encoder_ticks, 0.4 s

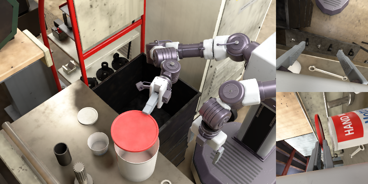R joints 57 54 -25 126 -42 -39 4, 628 -213 203, 94 34 3, 3 1 -100, 8. L joints 143 -9 -138 83 -36 58 -172, 513 -28 75, 0 0 -100, 0 100 0, 104. Torso joints 531. Camera 1054 198 1093, -43 -44 -79, -72 69 1
2693,2662,1762,3480,1573,1600,2089,8,3676,1949,480,2997,1637,2703,90,104,531

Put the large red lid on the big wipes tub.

2705,2632,1745,3485,1565,1566,2090,0,3676,1949,481,2997,1637,2703,90,104,531
